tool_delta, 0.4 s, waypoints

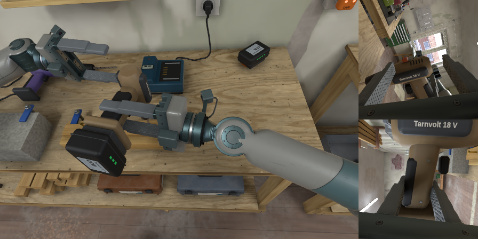R -178 361 263, -97 1 25, -2 99 -11, 46. L -198 347 403, 97 0 -25, -4 -99 -14, 97. Camera 635, -7 83 56, 100 8 0

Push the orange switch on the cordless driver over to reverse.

R499497500501500499490 L499500556500502511500
